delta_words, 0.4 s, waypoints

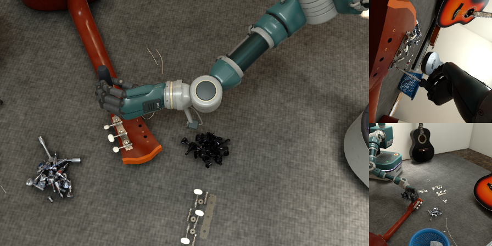R -102 859 526, -77 24 60, -63 -9 -77, 18, tips 4 28 123, 21 61 125, 4 63 126, -13 64 124, -27 63 109. Camera 1004, 7 88 46, 100 -8 0

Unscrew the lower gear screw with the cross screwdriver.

R right 2 down 1 near 2 tipnear 2 ccw 24 tipleft 3 close 15t506522493i500490497m500493497r500496498
